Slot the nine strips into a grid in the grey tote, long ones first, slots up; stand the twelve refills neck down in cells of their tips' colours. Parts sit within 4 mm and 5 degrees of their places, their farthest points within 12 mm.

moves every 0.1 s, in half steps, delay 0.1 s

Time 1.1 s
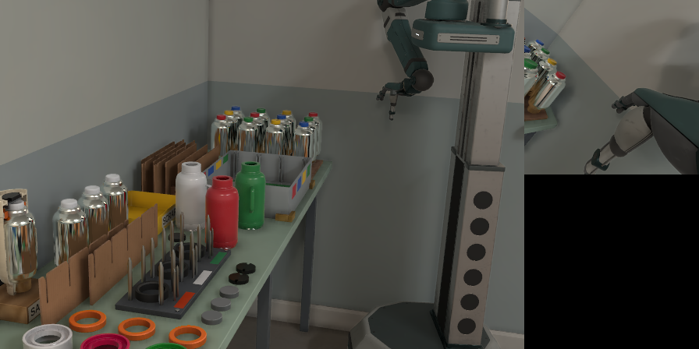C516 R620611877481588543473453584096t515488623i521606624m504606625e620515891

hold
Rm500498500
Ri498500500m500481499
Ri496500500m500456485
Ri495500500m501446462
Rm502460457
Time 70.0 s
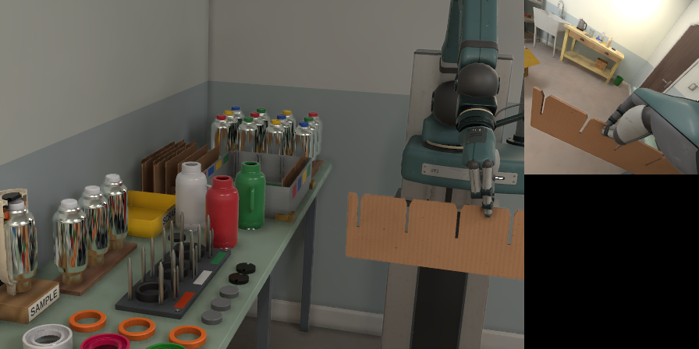C516 R599589524516597481455490411000t516542624i517554625m506545562e614486628

B427500499
Rt507529485 B427500499
B428500499
B430500499
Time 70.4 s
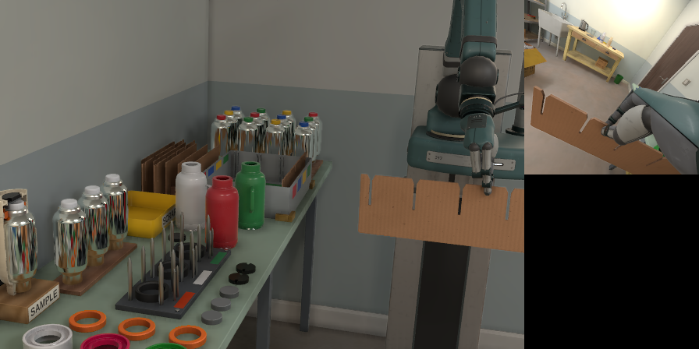C516 R609589555516597481455490411000t516541624i517554625m506545562e624486659

B431500499
B433500499
B436500499
B439500499
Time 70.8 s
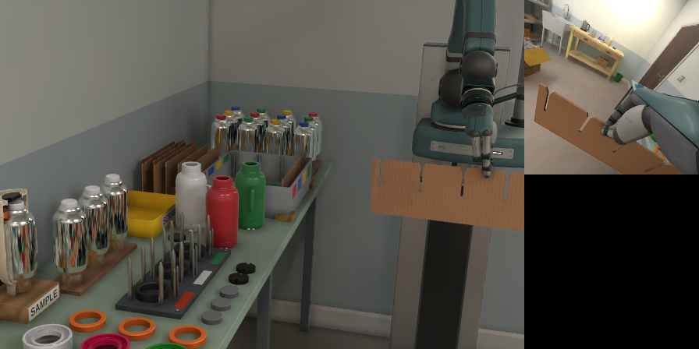C516 R618589583516597481455490411000t517541624i517553625m506545562e633486687

B443500499
B447500499
B450500499
B454500499
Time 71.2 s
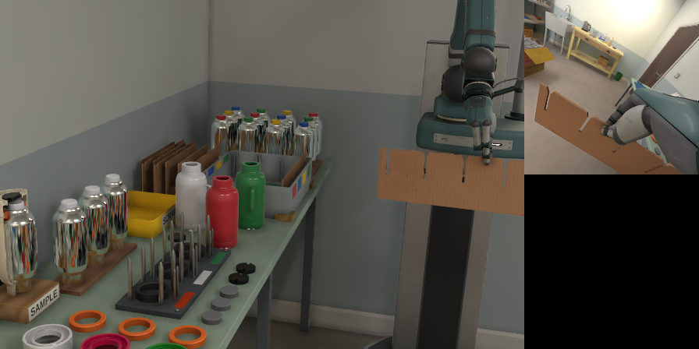C516 R625589606516597481455490412000t517541624i517553625m506545562e641486710

B459500500
B465500500
B470500500
B475500499
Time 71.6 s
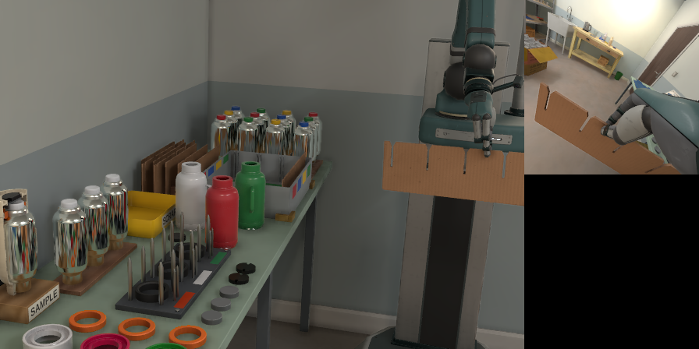C516 R630589621516597480455490412000t517541624i517553625m506545562e646486725

B480500499
B486500500
B492500500
hold
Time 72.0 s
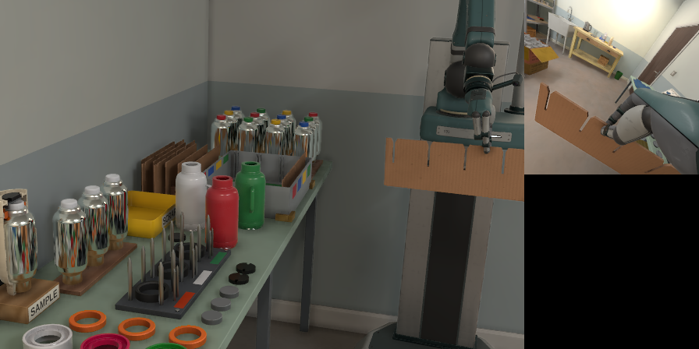C516 R632589628516597480454490412000t517541624i517553625m506545562e648486732

B500500496
B501500489
Rt504529485 B500500481
B500500474
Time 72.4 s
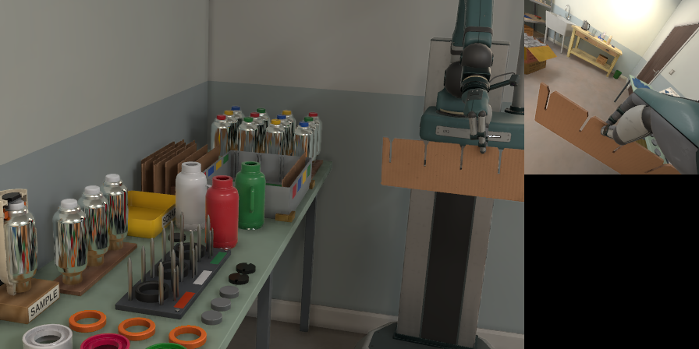C516 R628589628515597480452490413000t517541624i517553625m506545562e647486732

R498500501 B500500467
B500500460
R498500501 B500500454
B500500448
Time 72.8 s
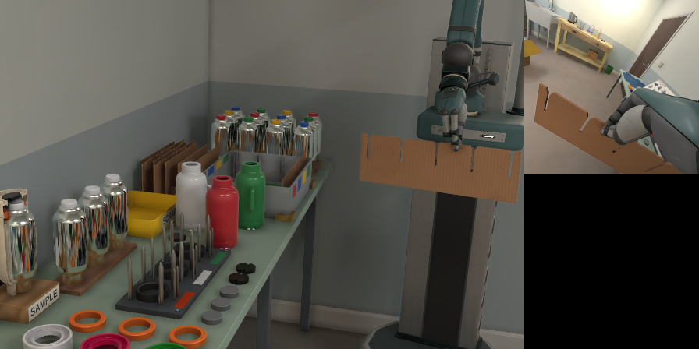C516 R611589633513597478442490419000t516541624i517554625m506545562e642486733

B500500443
R498500501 B500500438
B500500433
B500500429
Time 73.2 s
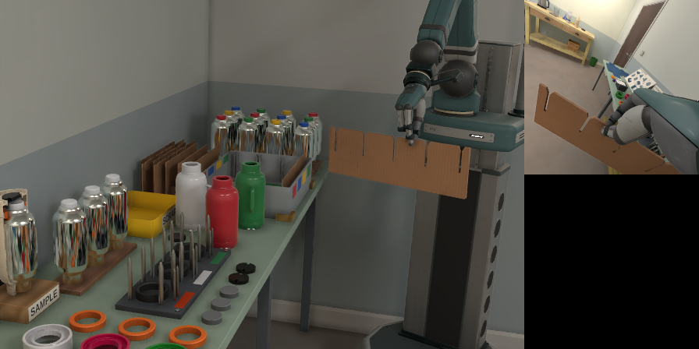C516 R585589645508597477428490432000t516541624i517554625m506545562e635486737

B500500426
R498500501 B500500423
B500500420
B500500418
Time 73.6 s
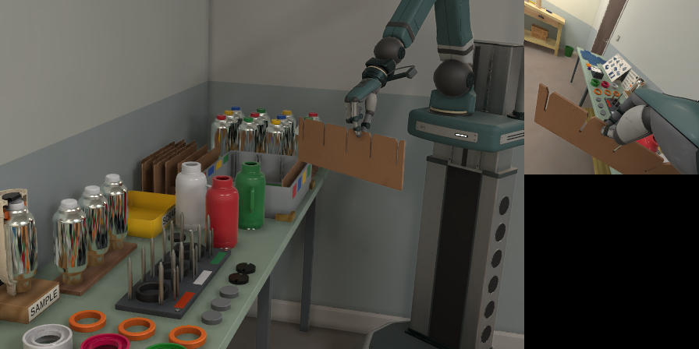C516 R558589665503597475414490451000t516541624i517554625m506545562e628486744

R499500503498502501500 B500500417
B500500417
R500498500500500500500 B500500417
B500500418
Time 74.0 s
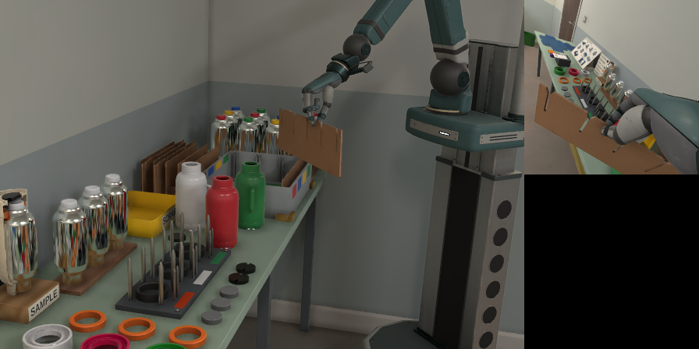C516 R534589694496597475404489475000t516541624i517554625m506545562e622486752

B500500419
R501500502 B500500421
B500500424
B500500427
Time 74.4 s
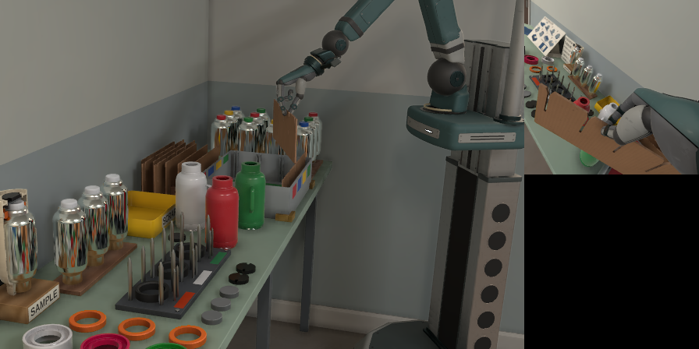C516 R519589726490597477401489499000t516541624i517554625m506545562e618486762

B500500431
B500500435
R500500500 B500500440
B500500445
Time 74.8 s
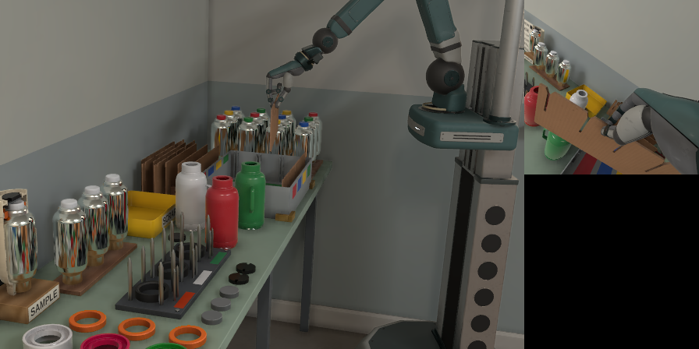C516 R513589755486597479402489519000t516541624i517554625m506545562e617486770

B500500451
B500500457
B500500464
R500500500i506469482 B500500470
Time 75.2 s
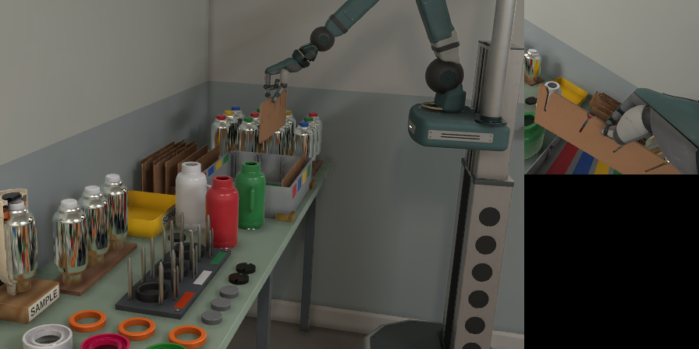C516 R512589775483597481406489532000t516541624i517554625m506545562e617486775

B500500477
B500500484
R501498497 B500500492
hold
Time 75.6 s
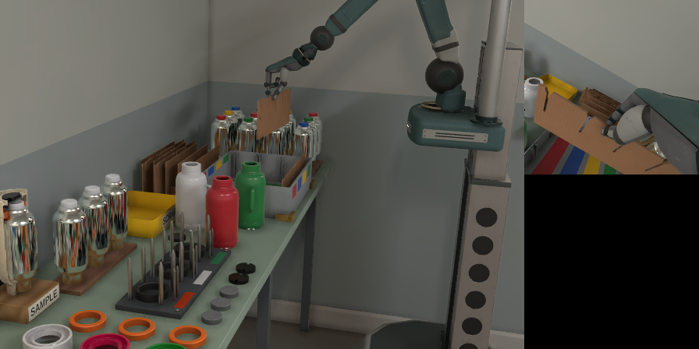C516 R512589782482597482407489536000t516541624i517553625m506545562e617486778

R500500500
hold
hold
hold
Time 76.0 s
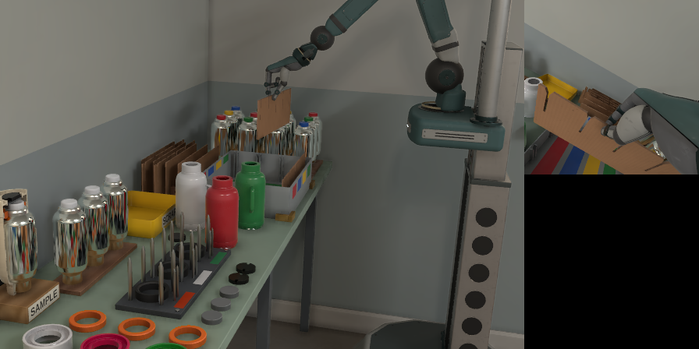C516 R512589782482597482407489536000t516541624i517553625m506545562e617486778

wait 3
R502510499
R506524498502498499500
R509544495502496499500
R511560494503496501500
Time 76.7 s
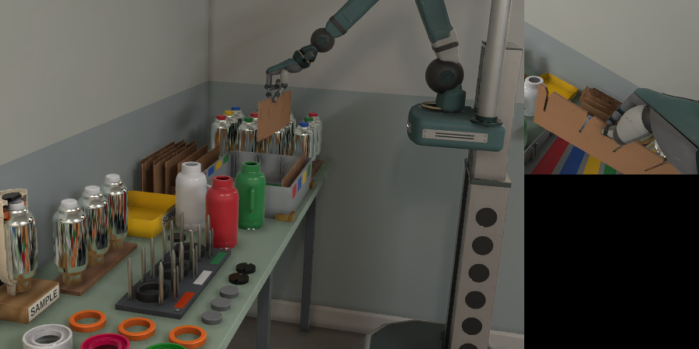C516 R513592782482597483407489535000t516541624i517553625m506545562e614487778

R512574493504496500500
R514582493504494500500
R511578494
R507566497502498499500
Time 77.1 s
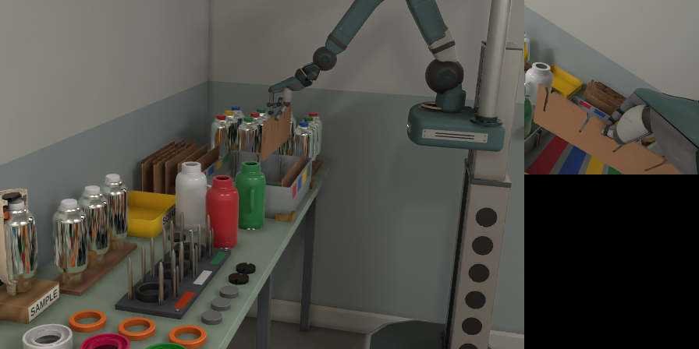C516 R516609780483597484406488532000t516541624i517553625m506545562e603492778

R506548498
R504532499
R502516499
hold
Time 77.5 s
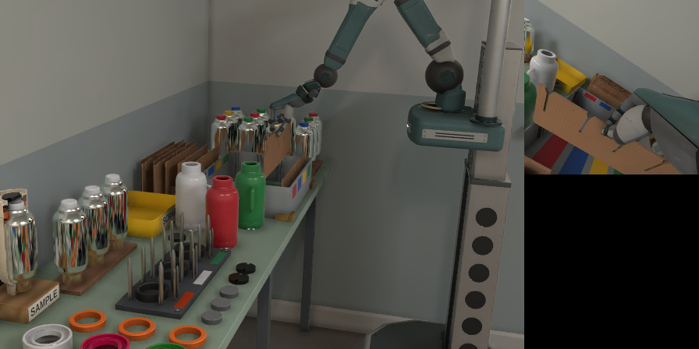C516 R517619780483597485406488531000t516541624i517553625m506545562e597495779

hold
hold
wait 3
R487500505
R475500507
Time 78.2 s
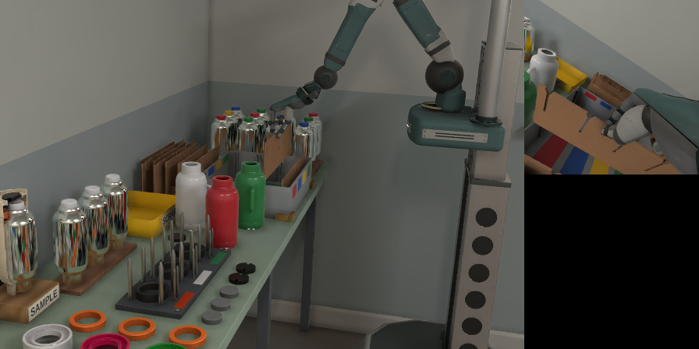C516 R516619780483597485406488531000t516541624i517553625m506545562e597495779

R469500508
R473500508502500499500
R485498506
R494498502501500502500
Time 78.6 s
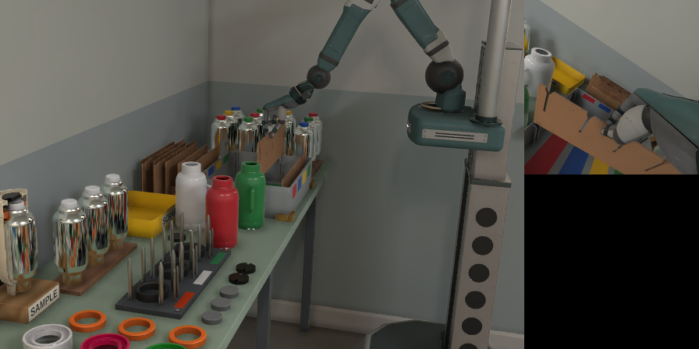C516 R510619782483598485406488531000t516541624i517553625m506545562e595497780

hold
hold
hold
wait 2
R500508500
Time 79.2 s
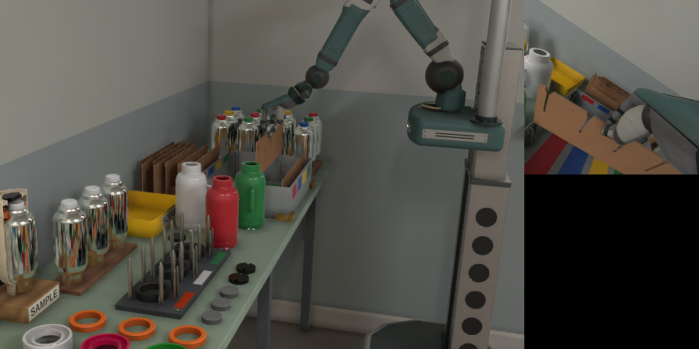C516 R510619782483597485406488531000t516541624i517553625m506545562e594497780

R502518499
R500522500
R500524500
R500532500
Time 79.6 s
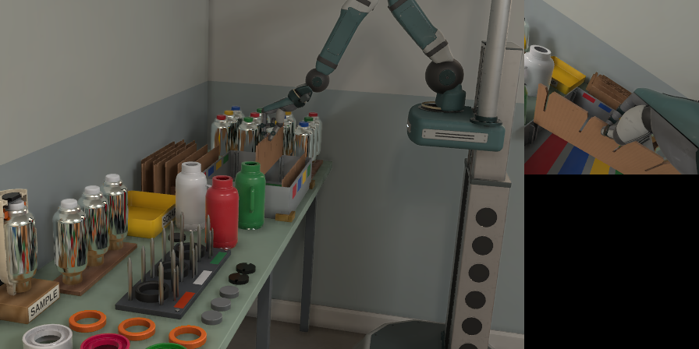C516 R510623782483597485406488531000t516541624i517553625m506545562e591500780

R500542500
R500552500
R501558502
R501558502
